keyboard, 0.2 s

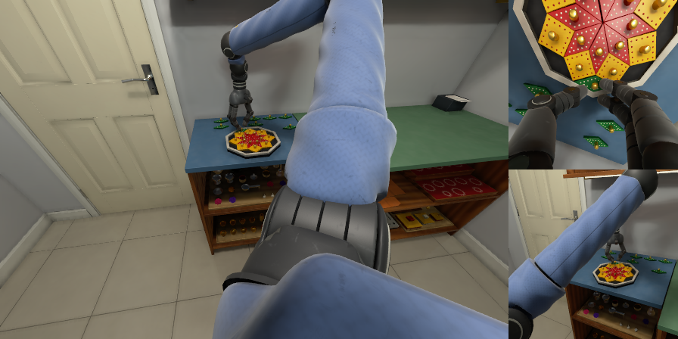R -67 433 900, -1 100 0, -81 0 -59, 18, tips 0 -21 177, 15 20 179, -15 19 178. Base. Head -64 39. Camera 1270, 0 63 77, 100 0 0

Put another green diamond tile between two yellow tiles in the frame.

> d7 r9 w9 q3
